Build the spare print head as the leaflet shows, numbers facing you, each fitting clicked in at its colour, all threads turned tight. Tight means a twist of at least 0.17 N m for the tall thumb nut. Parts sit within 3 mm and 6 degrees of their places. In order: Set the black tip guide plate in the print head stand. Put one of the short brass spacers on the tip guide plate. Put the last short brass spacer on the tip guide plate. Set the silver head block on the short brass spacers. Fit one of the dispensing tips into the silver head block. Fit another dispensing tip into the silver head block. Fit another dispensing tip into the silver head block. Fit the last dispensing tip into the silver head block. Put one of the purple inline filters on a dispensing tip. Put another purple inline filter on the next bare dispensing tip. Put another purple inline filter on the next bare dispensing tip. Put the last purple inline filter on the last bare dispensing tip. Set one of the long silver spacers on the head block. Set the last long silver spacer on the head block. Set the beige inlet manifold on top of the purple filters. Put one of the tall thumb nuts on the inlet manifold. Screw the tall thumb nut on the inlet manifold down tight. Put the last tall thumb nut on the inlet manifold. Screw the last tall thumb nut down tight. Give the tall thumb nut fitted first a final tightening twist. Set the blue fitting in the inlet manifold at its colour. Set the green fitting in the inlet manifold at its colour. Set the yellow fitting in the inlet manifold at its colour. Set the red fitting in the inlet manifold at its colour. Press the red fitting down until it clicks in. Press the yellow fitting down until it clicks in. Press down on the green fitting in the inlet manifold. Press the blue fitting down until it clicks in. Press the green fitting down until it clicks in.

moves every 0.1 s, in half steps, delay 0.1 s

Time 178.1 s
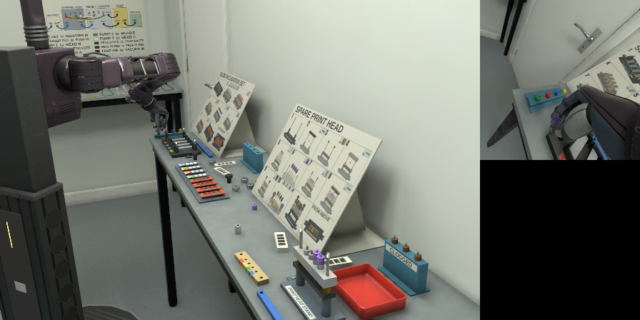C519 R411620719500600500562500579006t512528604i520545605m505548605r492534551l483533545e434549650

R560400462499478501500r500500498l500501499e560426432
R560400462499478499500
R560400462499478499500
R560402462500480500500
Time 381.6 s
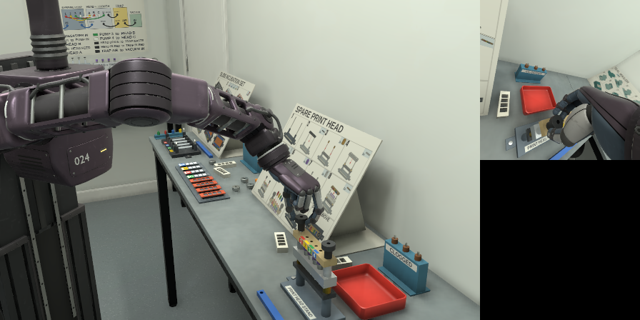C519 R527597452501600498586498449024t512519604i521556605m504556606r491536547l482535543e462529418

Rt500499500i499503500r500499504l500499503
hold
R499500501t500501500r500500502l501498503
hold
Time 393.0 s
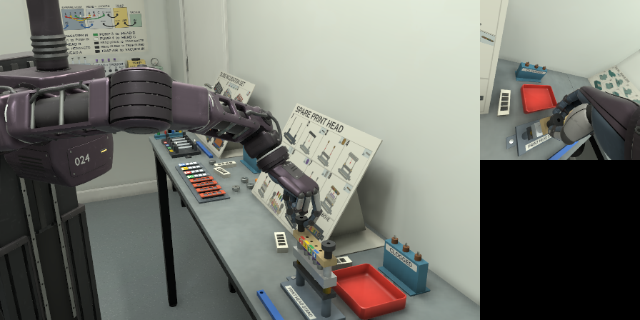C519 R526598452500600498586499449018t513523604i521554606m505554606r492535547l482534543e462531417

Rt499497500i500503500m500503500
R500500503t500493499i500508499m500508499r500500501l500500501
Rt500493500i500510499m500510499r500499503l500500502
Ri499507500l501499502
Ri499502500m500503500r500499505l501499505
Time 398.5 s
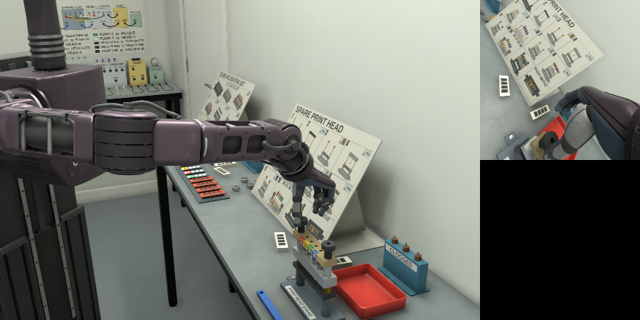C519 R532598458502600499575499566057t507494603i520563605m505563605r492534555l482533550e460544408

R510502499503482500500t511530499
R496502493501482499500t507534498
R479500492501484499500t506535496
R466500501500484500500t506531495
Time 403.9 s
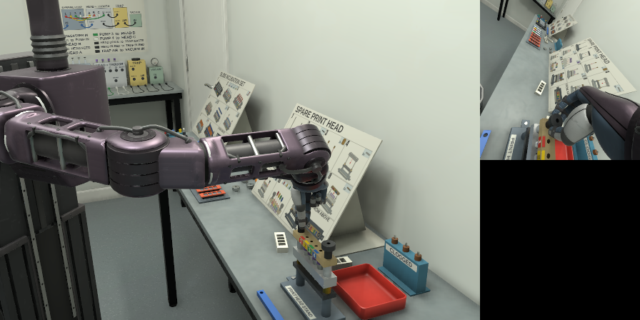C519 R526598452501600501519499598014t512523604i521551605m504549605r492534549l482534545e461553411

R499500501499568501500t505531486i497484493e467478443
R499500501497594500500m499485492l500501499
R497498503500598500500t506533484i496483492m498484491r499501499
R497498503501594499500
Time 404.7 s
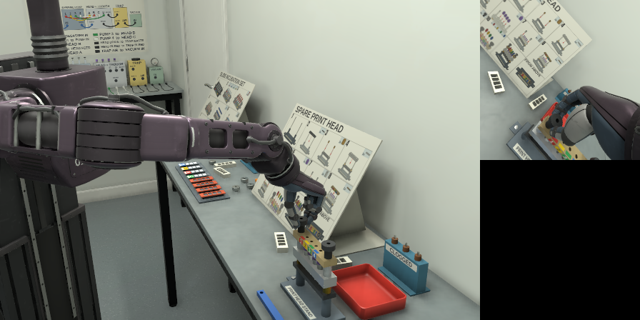C519 R527599452501600499592500540014t509524604i521550605m509550605r491535547l482535543e455538401

R498498507499604499500
R498498507499594499500e534490561
R500498508499560499500t512533484m497481490
hold
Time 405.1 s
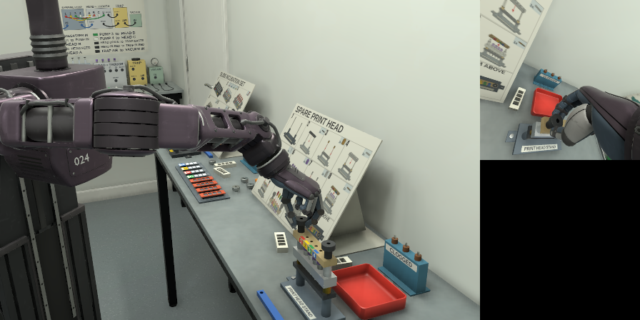C519 R526598452500600499597499475014t509524604i520550605m507550605r491536547l482535543e460537409

hold
hold
Rt511530487i497485494m498483491
Rt505515496i498493498m499492497
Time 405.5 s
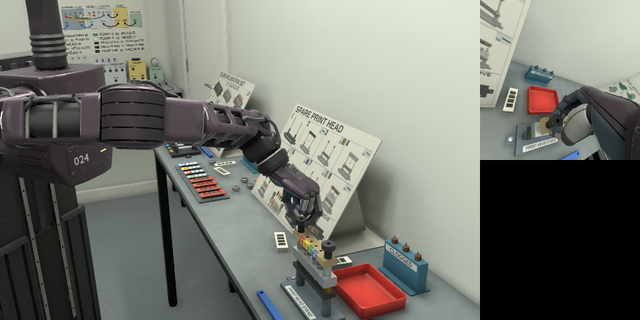C519 R526598452501600498594499465014t510524604i520550605m506550605r491536547l482535543e461536411

Rt499500500i500501500m500501500
Rt500498500i500502500m500502500
Rt500496500i500504500m500504500
Rt502490500i500512500m500512500r500499502l500500501
Rt504491500i500510500m500513499r500499503l500499503
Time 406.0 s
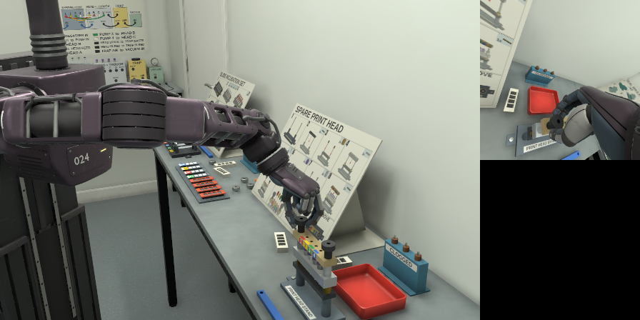C519 R526598452501600498594499465020t509521604i520553605m506553606r491536547l482535543e461536411

Rt503496500m500509499r500497504
Rm499502500r500499505l501498504
Rt500502500l500500503
Rr500501503
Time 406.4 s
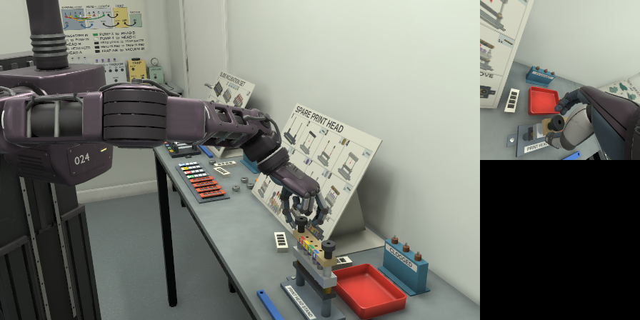C519 R527598453501600498594499465038t512514604i520563605m506565605r491533552l482534546e461536412

Rt500501500m500499500r500500502l500500501
hold
Rr500500501l501500501
Rl501500501
R509498498
R520498492
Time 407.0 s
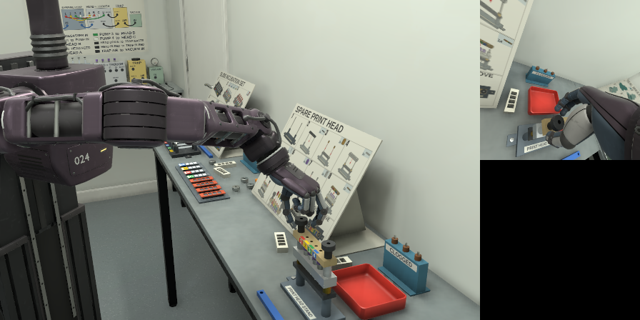C519 R527598453501600498594499465036t512515604i520563605m505564605r492534555l482534549e461536412

R528500498500496500500l500499501
R531500510500488500500
R535500514500482500500t501506500
R541500506500478500500t502510500
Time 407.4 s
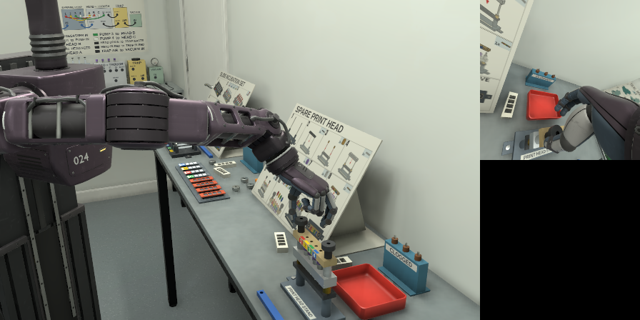C519 R531598453500600498595499470044t511506604i520563605m505564605r492534555l482533550e462537413

R539500492499478499500t502514500e504502507
R532500482499480499500t502520500e499504496
R515500475499480499500t498522499e490500480
R493500477501478499500t498508499
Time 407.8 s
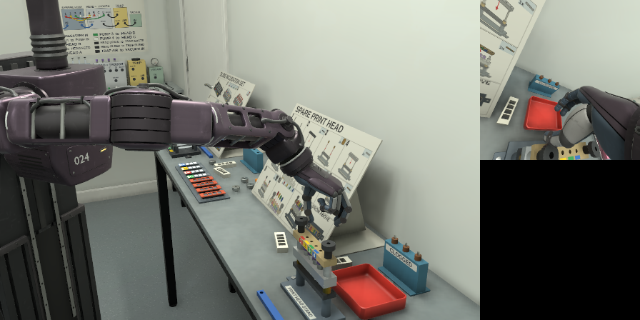C519 R538598452500600498599499483034t514517605i520563605m505564605r492534555l482533550e463538415

R472498487501478499500t499498500
R462496500500478500500t499494500
R464500514500480500500t499494500
R471502527500480500500t501493501
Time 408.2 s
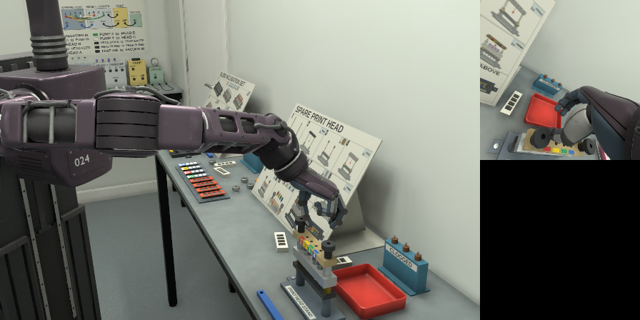C519 R533598449501600498600499498028t511523604i520563605m505564605r492534555l482533550e459538408

R483502540500480500500t503489502
R495500545501478501500t506485503
R509500546501478501500t510482503
R521502541501478501500t515482503
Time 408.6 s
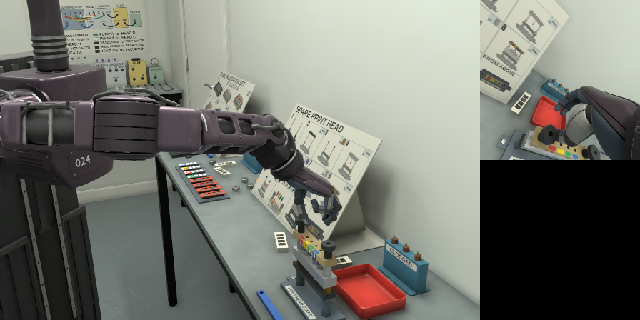C519 R533598453501600498599499513030t499521603i520563605m505564605r492534555l482533550e459538408

R526502528500480500500t519485502
R525502515500480500500t524490502
R514500503501480499500t528497501
R500500494503480500500t527504501e493506487
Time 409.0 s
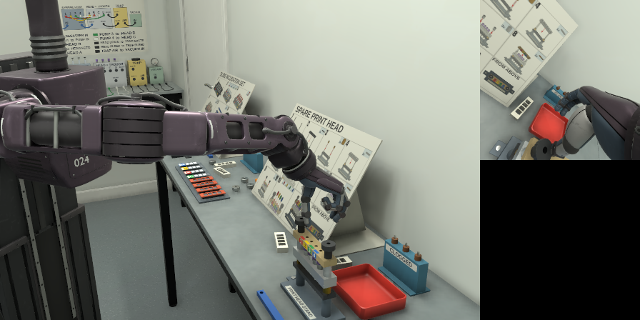C519 R537598454501600498597499526048t503503603i520563605m505564605r492534555l482533550e461540410

R483500494503482500500t525509500
R469500496500482500500t521511499
R460500510500482500500t516510499
R458500522500480500500t514506499
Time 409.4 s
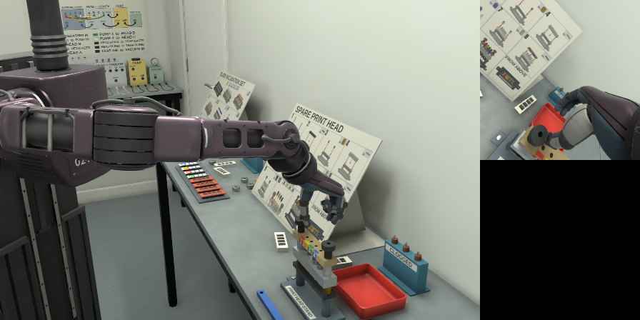C519 R535598451502600499592499539036t516515604i520563605m505564605r492534555l482533550e459541406

R467502538501480501500
R478502550501480501500t515494500
R493502555501480501500t519490501
R505500555501480501500t523490501
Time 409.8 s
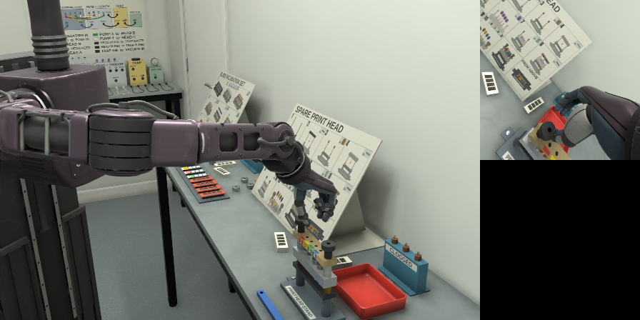C519 R532598454502600499586499551030t505521603i520563605m505564605r492534555l482533550e457542403

R513502547501480501500t528494500
R518502535501480501500t531501499
R515502519501482501500t532508499
R504502504501482501500t529512499
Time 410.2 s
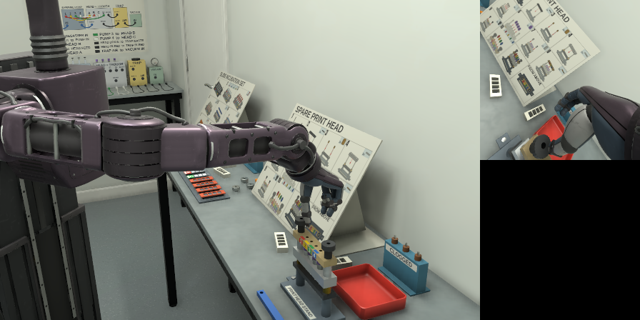C519 R536598457502600499577499564045t507506604i520563605m505564605r492534555l482533550e460545409

R486504488501484501500t523509498
R477500472501482499500t496503501
R468502477500482500500t484500502
R464502490500480500500t481493503
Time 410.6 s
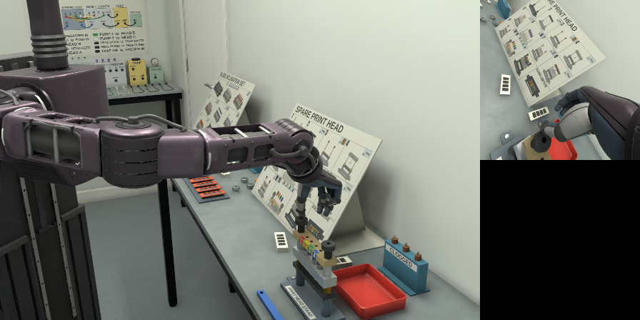C519 R533598457502600501568498573026t532525602i520563605m505564605r492534555l482533550e460549408

R467502503500480500500t481486503e489502483
R474504513500478500500t483480503e497502497
R488504522499478501500t484477502
R503506530499478501500t486476501
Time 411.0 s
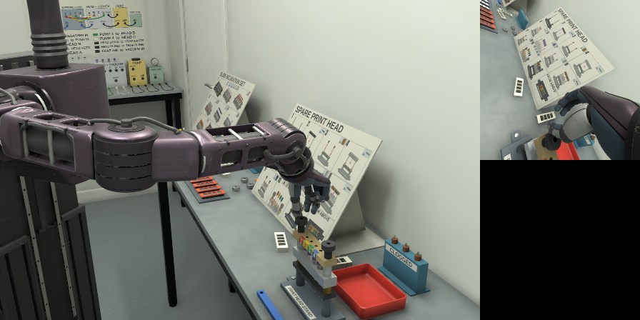C519 R528598459502600501558498582024t516527603i520563605m505564605r492534555l482533550e458549405

R517506525500480500500t489478500
R526506514500480500500t490483499
R527504497500478500500
R521504481500478500500t492492499
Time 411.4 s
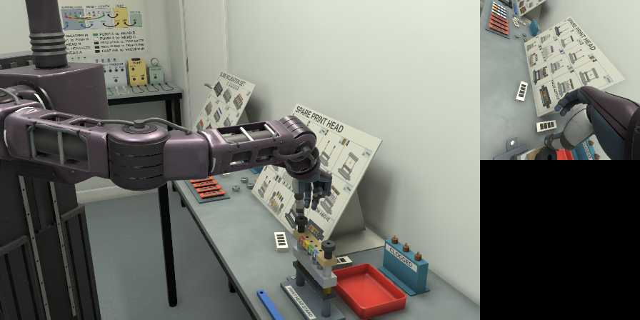C519 R531598463502600500546499589041t511510605i520563605m505564605r492534555l482533550e461551412

R507502469500478500500t494493499
R489500467500478500500t500498500
R474498475500478500500t506508501
R467498484500478500500t508511501
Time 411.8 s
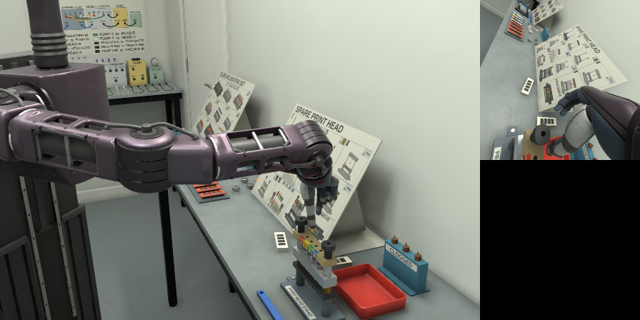C519 R532599457501600501533499594047t504504604i520563605m505564605r492534555l482533550e463553415

R471498483500480500500t507510500
R478498476500480500500t505507500
R487498480500486500500t505505500
R493498490500492500500
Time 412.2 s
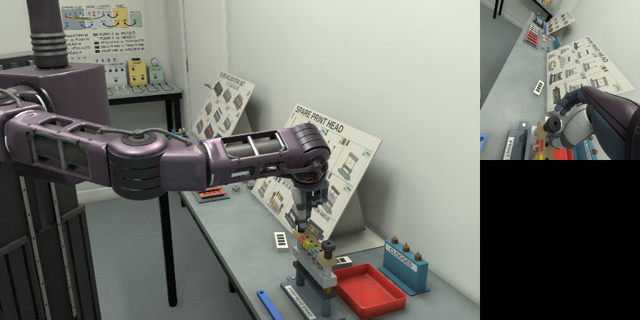C519 R527598453502600501520499598036t512515605i520563605m505564605r492534555l482533550e461554411

Rt500501500
hold
Rt500499500
hold
Rt500502500i500498500m500497500
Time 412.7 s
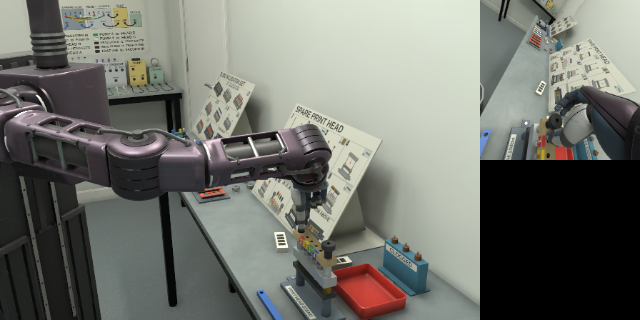C519 R526598452501600501518498598035t513515605i520563605m505564605r492534555l482533550e461554411

Rt500505500i500495500m500495500
Rm500495500
Rt500505500i500495500m500495500
Rt500504500i500495500m500495500
Rt500504500i500495500m500495500
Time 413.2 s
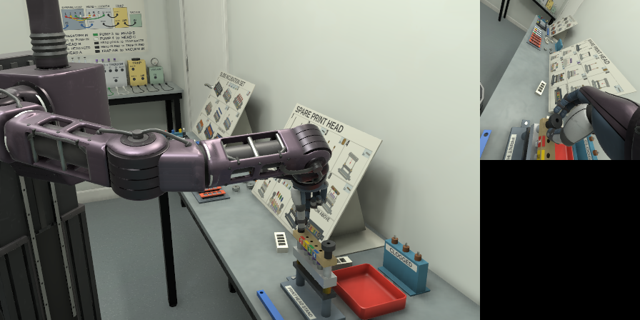C519 R526598452501600501518499598025t513520605i520558605m505558605r492534555l482533550e461554411

Rt499500500i499495500m500495500
Rt500499500i499495500m500495500
Ri499500500m500494500
Rt501512497i499496498m500496498l500500499
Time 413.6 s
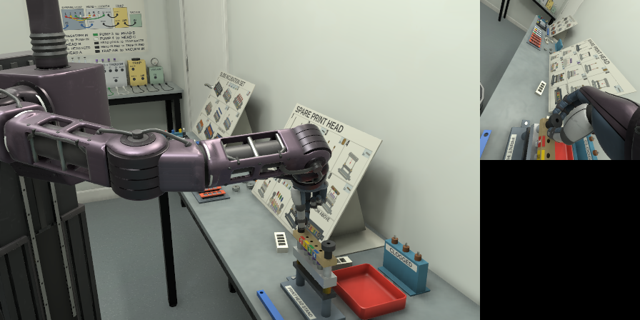C519 R526598452501600501518498598020t513521605i520553606m505553606r492534555l482533550e461554411

Rt502526491i499490496m500492495r500500498l501500498
Rt502528490i499488496m499490494
Ri498487496r500500498l501500498
Rt502524491r500500498l501500498
